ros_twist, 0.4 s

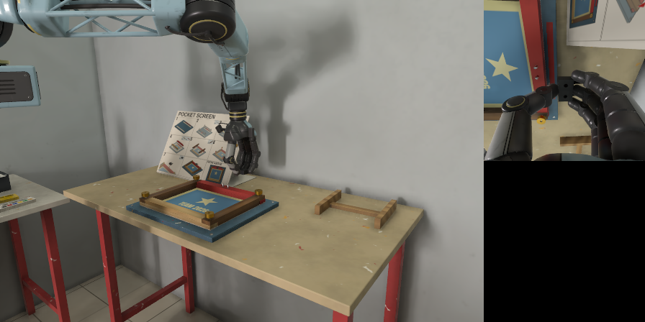R 764 101 99, 3 0 -100, 94 33 3, 22, tips 0 -21 174, 30 21 178, 0 24 178, -30 19 177. Camera 168 -948 433, 48 84 -25, 86 -50 -2

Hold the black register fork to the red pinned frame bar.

twist: {linear: {x: 0.107, y: 0.005, z: -0.103}, angular: {x: -0.01, y: -0.05, z: 0.00}}
gripper: {position: 0.006}
thumb: {thumb_x: 0.000, thumb_y: 0.000, thumb_z: 0.000}
index: {index_x: 0.000, index_y: 0.000, index_z: 0.000}
middle: {middle_x: 0.000, middle_y: 0.000, middle_z: 0.000}
ring: {ring_x: 0.000, ring_y: -0.004, ring_z: -0.002}
